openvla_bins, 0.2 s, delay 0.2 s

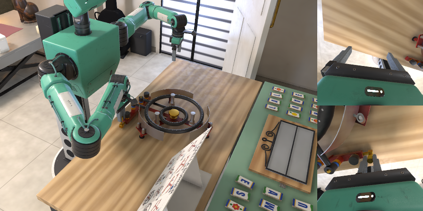R -185 61 1430, -3 79 61, -47 53 -71, 17. L 108 -308 1740, -3 79 62, -31 58 -75, 110. Base. Camera 1006, 3 -78 -62

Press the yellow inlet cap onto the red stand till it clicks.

128 129 128 128 128 128 0 128 128 128 128 128 128 255 128 128 128
